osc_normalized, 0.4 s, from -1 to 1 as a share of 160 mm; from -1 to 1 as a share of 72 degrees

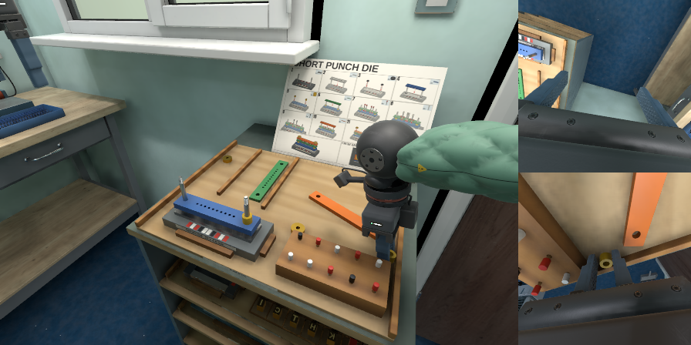R 690 -261 28, -5 -21 -98, 97 -26 0, 24. L 589 404 324, 0 0 -100, 0 100 0, 110. Base. Camera 309 -170 431, 76 32 -56, 37 -93 -3

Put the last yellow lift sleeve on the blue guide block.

[-0.002, -0.001, 0.002, 0.003, 0.002, 0.000, 0.82, -0.002, -0.001, 0.001, 0.000, 0.000, 0.000, -1.00, 0.000, 0.000, 0.000]
